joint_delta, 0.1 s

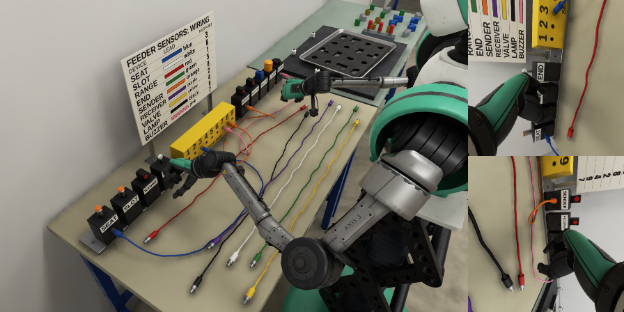R joints 10 45 -30 109 -1 -64 8, 491 -320 67, 21 -62 -76, 93 37 -4, 13, tips 15 27 124, 15 67 125, 7 43 74, -10 40 66, -22 40 60. L joints 20 42 -28 98 13 -55 -9, 563 316 91, 32 53 -78, -85 53 1, 12, tips 15 -27 124, 16 -66 125, 6 -43 74, -10 -40 66, -22 -39 59. Torso joints 385. Base. Camera 55 764 840, 40 -61 -69, -84 -55 -1

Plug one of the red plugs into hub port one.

R488470509491425429562501t501500500i500500500m500500500r500500499l500500500 L485499527481435478556501t500500500i500500500m500500500r500500499l500500500 B500500500
